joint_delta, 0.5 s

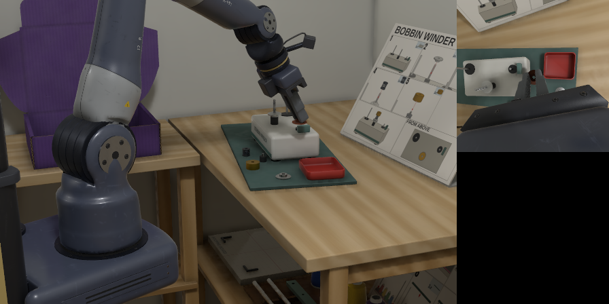R joints -4 23 95 -14 36 -150, 558 2 921, 45 -12 -88, -27 -96 -1, 14. Torso joints 400. Base. Camera -562 -1095 1337, 61 73 -30, 76 -65 -2

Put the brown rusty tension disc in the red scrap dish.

R581561536432406590486 B500500500
